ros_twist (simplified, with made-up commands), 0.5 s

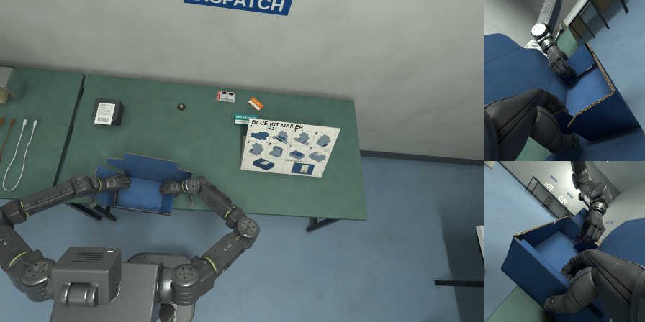R 445 -73 846, -1 24 -97, 0 97 24, 35, tips 17 8 106, 18 56 104, 4 56 104, -10 56 101, -23 56 91. L 453 127 890, 18 -1 -98, -32 94 -7, 37, tips 12 -13 104, 17 -63 105, 3 -63 105, -10 -65 102, -26 -54 93. Base. Camera 96 -260 2227, 36 -10 -93, 3 -99 12

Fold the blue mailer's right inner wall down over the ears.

right_twist: {linear: {x: 0.001, y: 0.002, z: -0.026}, angular: {x: -0.45, y: -0.01, z: 0.00}}
right_gripper: {position: 0.006}
right_thumb: {thumb_x: 0.006, thumb_y: 0.019, thumb_z: -0.007}
right_index: {index_x: -0.002, index_y: -0.038, index_z: -0.012}
right_middle: {middle_x: 0.000, middle_y: -0.013, middle_z: -0.003}
right_ring: {ring_x: -0.002, ring_y: -0.006, ring_z: 0.002}
right_little: {little_x: -0.002, little_y: -0.004, little_z: 0.002}
left_twist: {linear: {x: -0.045, y: -0.118, z: -0.109}, angular: {x: 0.01, y: 0.29, z: -0.17}}
left_gripper: {position: 0.053}
left_thumb: {thumb_x: 0.000, thumb_y: 0.000, thumb_z: 0.000}
left_index: {index_x: 0.000, index_y: -0.022, index_z: 0.004}
left_middle: {middle_x: -0.001, middle_y: -0.022, middle_z: 0.004}
left_ring: {ring_x: -0.002, ring_y: -0.011, ring_z: 0.002}
left_little: {little_x: 0.008, little_y: 0.020, little_z: 0.014}
cmd_vel: {linear: {x: 0.000, y: 0.000}, angular: {z: 0.000}}
